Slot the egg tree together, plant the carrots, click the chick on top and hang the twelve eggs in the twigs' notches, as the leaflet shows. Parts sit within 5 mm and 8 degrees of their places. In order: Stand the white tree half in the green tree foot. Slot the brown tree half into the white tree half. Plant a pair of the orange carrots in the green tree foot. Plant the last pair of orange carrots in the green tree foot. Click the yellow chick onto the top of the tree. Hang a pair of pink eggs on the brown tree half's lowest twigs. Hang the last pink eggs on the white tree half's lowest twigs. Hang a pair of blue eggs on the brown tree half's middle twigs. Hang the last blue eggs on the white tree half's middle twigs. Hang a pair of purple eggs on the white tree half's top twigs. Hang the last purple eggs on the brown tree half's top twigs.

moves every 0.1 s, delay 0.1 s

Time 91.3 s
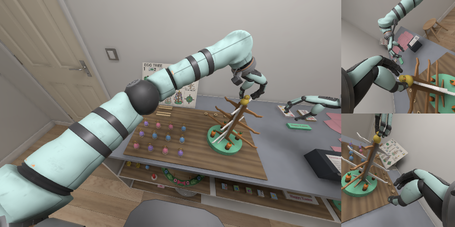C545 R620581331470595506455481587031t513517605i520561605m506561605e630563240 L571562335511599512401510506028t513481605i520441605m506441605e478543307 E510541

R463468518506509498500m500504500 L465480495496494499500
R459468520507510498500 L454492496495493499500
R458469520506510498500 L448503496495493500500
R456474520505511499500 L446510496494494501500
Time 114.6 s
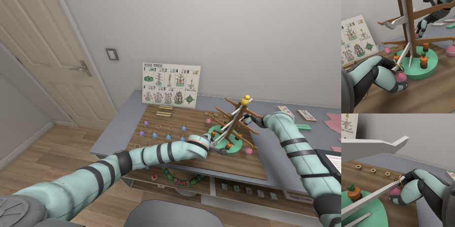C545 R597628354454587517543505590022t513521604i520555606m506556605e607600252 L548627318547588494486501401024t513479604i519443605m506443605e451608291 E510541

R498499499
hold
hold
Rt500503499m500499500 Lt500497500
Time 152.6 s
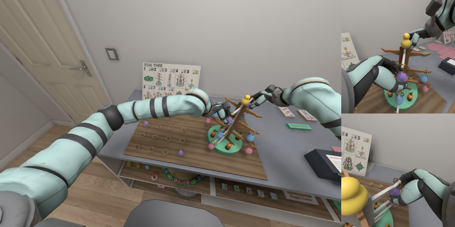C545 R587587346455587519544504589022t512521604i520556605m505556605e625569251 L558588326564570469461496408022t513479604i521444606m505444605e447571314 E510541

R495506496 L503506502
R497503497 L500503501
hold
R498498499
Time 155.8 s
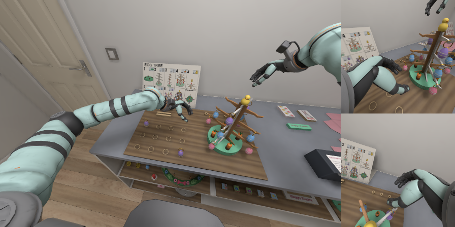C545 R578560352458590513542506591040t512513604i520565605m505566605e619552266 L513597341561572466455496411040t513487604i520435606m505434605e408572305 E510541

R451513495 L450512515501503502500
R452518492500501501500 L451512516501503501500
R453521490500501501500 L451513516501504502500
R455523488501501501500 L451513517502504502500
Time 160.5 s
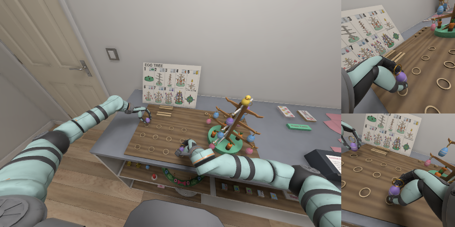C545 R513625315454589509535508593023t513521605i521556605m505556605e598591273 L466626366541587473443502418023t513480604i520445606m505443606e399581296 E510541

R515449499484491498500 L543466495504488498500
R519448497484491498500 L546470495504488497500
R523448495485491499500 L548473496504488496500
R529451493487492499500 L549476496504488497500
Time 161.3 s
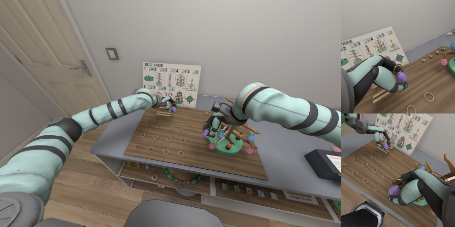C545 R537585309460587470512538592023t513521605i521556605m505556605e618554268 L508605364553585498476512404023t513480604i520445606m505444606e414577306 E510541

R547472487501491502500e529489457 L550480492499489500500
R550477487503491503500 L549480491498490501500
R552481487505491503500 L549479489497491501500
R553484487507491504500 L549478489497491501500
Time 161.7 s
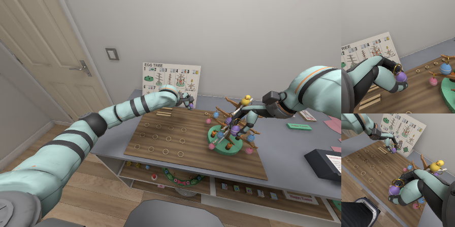C545 R559575304461587469498533594023t513521605i521556605m505556605e629550246 L530597360552585503490509401023t513480604i520445606m505444606e435576312 E510541

R553488488508491505500e514496443 L548478489496491501500
R553492491510490505500 L547478488496491501500
R553496495511489505500 L546479488496490501500t501496500m500502499
R546504504511488506500 L537483489497491501500
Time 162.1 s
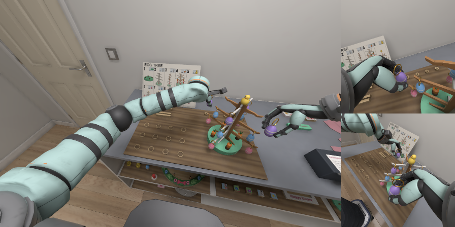C545 R582571301458587476481517597023t513521605i521556605m505556605e633548223 L551587356550587504505502400023t513480604i520445606m505444605e459568313 E510541

R536513515511487506500t501505499i499497500 L527488491498493500500e535483493
R517521529509489505500e496545525 L514493496499495500500
R496526538506491503500e491543540
R484523535504494501500
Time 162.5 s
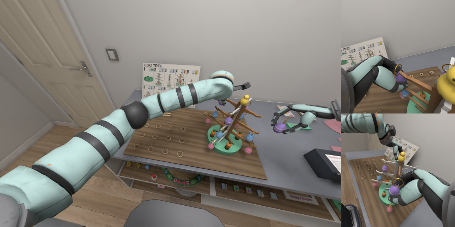C545 R590580312454586480464502593023t513521605i520557606m505556605e631565232 L559585354548587506512500401023t513480605i520445606m505444605e468564311 E510541

R483516526502497500500
R489508513501499499500
hold
hold
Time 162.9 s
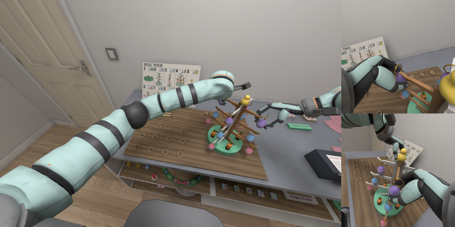C545 R586585319455587480461501592023t513521605i520557606m505556605e629570238 L559585353549587506512500401023t513480605i520445606m505444605e469564310 E510541

R499499499
hold
hold
hold
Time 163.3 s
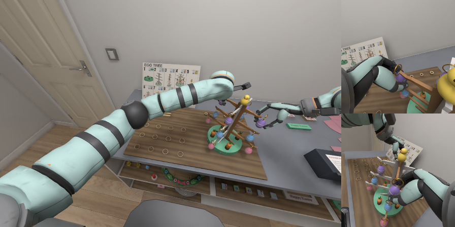C545 R586585319455587480461501592023t513521605i520557606m505556605e629570239 L559585354549587506512500401023t513480605i520445606m505444605e468564311 E510541

hold
L498498498
R498498498 L497498498
hold
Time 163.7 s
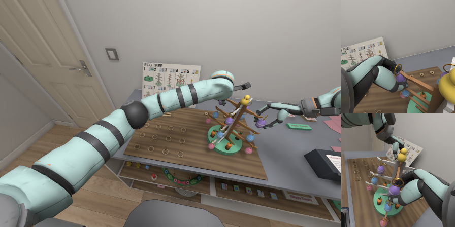C545 R586585319455587480461501592023t513521605i520557606m505556605e629570239 L558585354549587506512500401023t513480605i520445606m505444605e468564311 E510541

hold
hold
R495501502501500500500 L502501495500501500500
R492504506 L504503491500502500500
R491505507502500500500 L505504490500502500500
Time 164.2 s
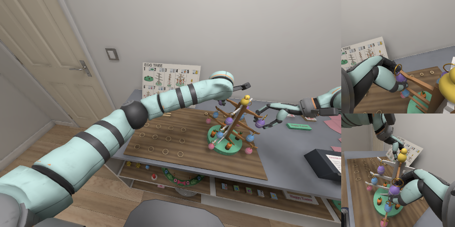C545 R585586320455587481461500592023t513521605i520557606m505556605e628571240 L559586352549587506511500401023t513480605i520445606m505444605e469565311 E510541

R492504507502500499500 L505505490499502500500
R493505505 L503506492499502500500
R495506503501500500500 L502506495
R497503501 L500503497
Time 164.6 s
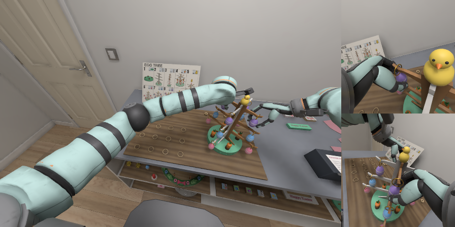C545 R582589323455588482461499592023t513521605i520557606m505556605e627574242 L562589349549587504508500400023t513480605i520445606m505444605e470566310 E510541

hold
hold
hold
hold
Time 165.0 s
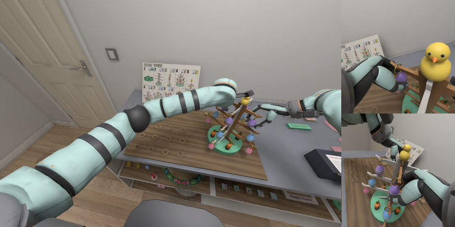C545 R582590324455588483461498592023t513521605i520557606m505556605e627574242 L562589349549587503508499400023t513480605i520445606m505444605e470567310 E510541

hold
L499499500
hold
hold
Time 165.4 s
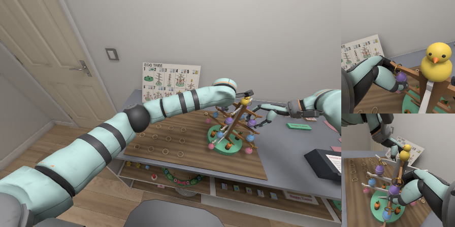C545 R582590324455588483461498592023t513521605i520557606m505556605e627574242 L562589349549587503508499400023t513480605i520445606m505444605e470567310 E510541

hold
R499498499
R498497499
R498497499499499499500
R499499500498497499500
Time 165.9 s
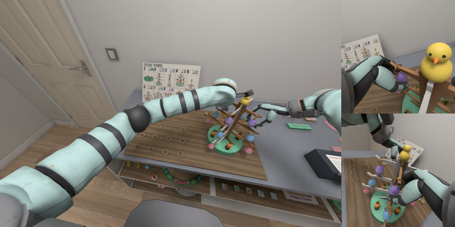C545 R582589324455588482460499592022t513521604i520556606m505555605e627574243 L562589349549587503508499400023t514480605i520445606m505444605e470567310 E510541

R500500500
R499500500
R499500499
hold
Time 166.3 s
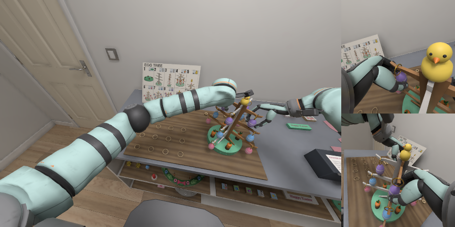C545 R582590324456588480458500591022t513521604i520556606m505555605e627574244 L562589349549587503508499400023t514480605i520445606m505444605e470567310 E510541

hold
hold
R498497499
Rt499504499
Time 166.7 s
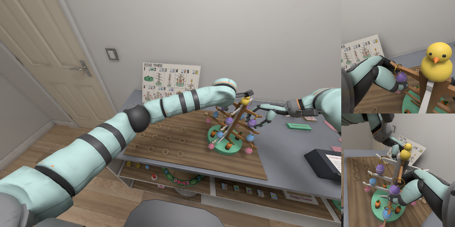C545 R582590324456588480459500591022t513521604i520556606m505555605e627574244 L562589349549587503508499400023t514480605i520445606m505444605e470567310 E510541

R498498499502500497500
R499498499503500495500 Lt499496499i499503499m500501500
R499499499502500497500
R498500499
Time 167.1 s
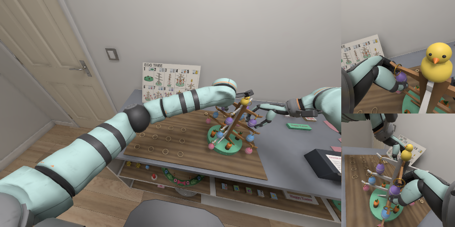C545 R582590324460590482459499591022t512521604i520556606m505555605e627573243 L562589349549587503508499400023t513480605i520445606m505444605e470567310 E510541

hold
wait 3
Rt500503499i500498499m500499500 Li500502500
R499499499t500501500i500499500 Lt500499500i500501500m500501500
Rt500499500i500501500m500501500 Lt500501500i500499500m500499500
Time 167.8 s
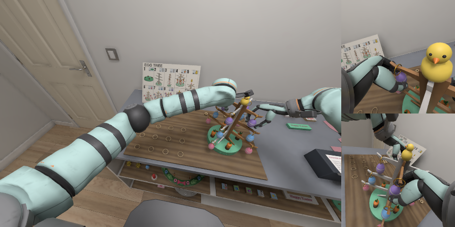C545 R582590324460590482459499591023t512521604i520556605m505555605e627573243 L562589349549587503508499400023t513480605i520445606m505444605e470567310 E510541

Rt500499500i500502500 Lt500502500m500498500
Rt500498500i500502500m500502500 Lt500502500i500498500m500497500
Rt500497500i500503500m500503500 Lt500503500i500497500m500497500
Rt500494500i500507500m500507500 Lt500505500i500492500m500495500
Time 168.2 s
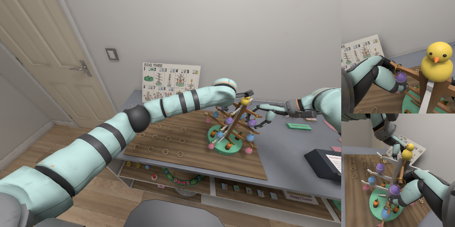C545 R582590324460590482459499591026t512519604i520558606m505557605e627573243 L562590349549587503508499400027t513482605i520444606m505441605e470567310 E510541

Rt500496500 Lt500503500m500495500
Ri500504500
Rm500502500
hold
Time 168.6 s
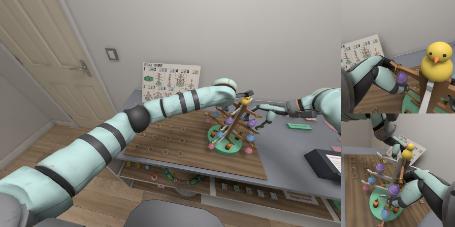C545 R582590324460590482459499591037t512514604i520564606m505564605e627573243 L562590349549587503508499400037t513485605i520436606m505436605e470567310 E510541

hold
R504486502t500498500i500502500m500503500 L492487498
R512474504t500496500i500504500m500504500 L485477498t500502500i500498500m500498500
R523468504 L475473499t500504500i500496500m500496500
R533467503501501501500 L467474500
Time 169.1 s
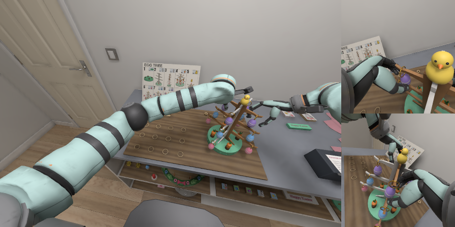C545 R586584325460590482459499591042t512512604i520567606m505567605e628568245 L557583349549587504508500400039t513486605i520435606m505435605e465565312 E510541

R532471500501500500500 L467481501
R525478498 L472488503
R514487498 L483493502
R504495498
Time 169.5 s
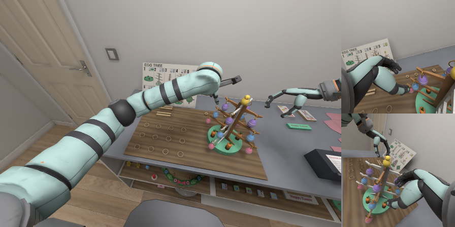C545 R600573326460590483459498591045t512511604i520568606m505568605e629561245 L545576350549587504508500400044t512489605i520432606m505432605e456565314 E510541

hold
hold
hold
hold
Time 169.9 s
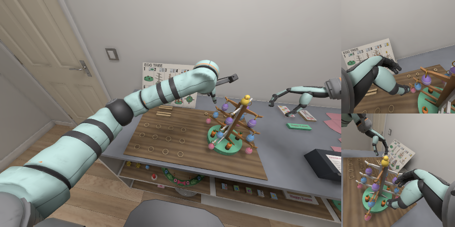C545 R600573325460590483459499591045t512511604i520568606m505568605e629561245 L545576350549587503508499400044t512489605i520432606m505432605e455565314 E510541

hold
hold
hold
hold
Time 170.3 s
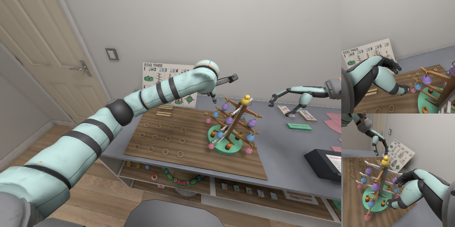C545 R600572325460590483459499591045t512511604i520568606m505568605e629561245 L545576350549587503508499400044t512489605i520432606m505432605e456565314 E510541

hold
hold
hold
hold
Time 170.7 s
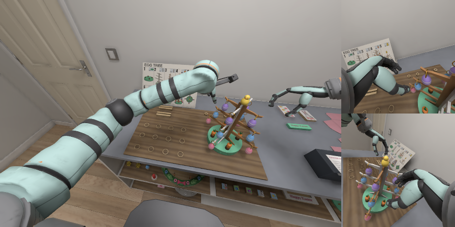C545 R600573325460590483459499591045t512511604i520568606m505568605e629561245 L545576350549587503508499400044t512489605i520432606m505432605e455565314 E510541

done
